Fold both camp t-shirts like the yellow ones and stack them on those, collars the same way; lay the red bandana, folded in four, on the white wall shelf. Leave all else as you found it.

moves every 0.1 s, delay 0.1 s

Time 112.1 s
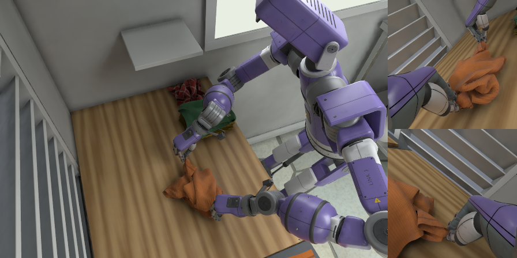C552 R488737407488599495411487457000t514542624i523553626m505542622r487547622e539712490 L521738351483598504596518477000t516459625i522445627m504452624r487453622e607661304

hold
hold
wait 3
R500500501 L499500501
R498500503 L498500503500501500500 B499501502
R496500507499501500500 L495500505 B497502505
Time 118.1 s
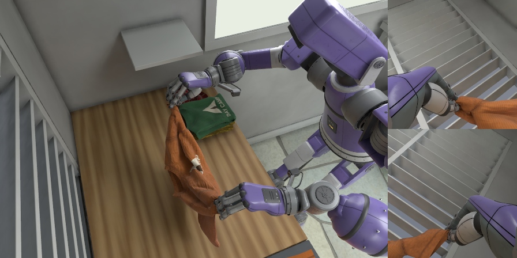C552 R482661407430560462447420471000t514543624i523553626m505542622r487547622e540693495 L515661322421561493561579505000t515458625i522445627m504451624r487453622e635661292

R499489501 L499490497
L500497499500499501500
hold
hold
hold
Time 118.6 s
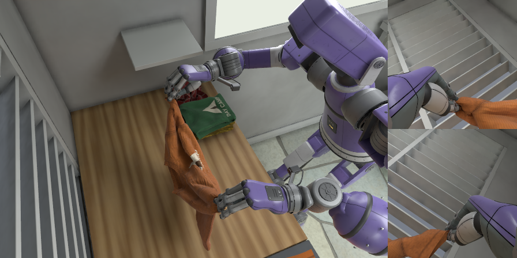C552 R482656407428557460450418472000t514543624i523553626m505542623r487547622e539691495 L515656320419557492557582506000t516458625i522445627m504452624r487453622e635661292

hold
hold
hold
hold
hold
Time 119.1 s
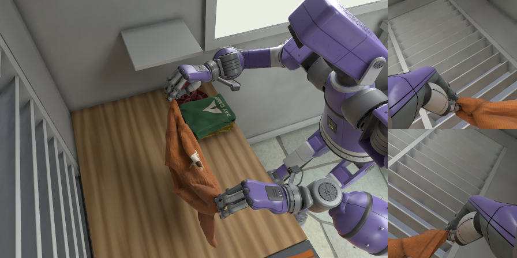C552 R482656407428557460450418472000t514543624i523553626m505542623r487547622e539691495 L515656320419557492557582506000t516458625i522445627m504452624r487453622e635661292

hold
hold
hold
hold
hold
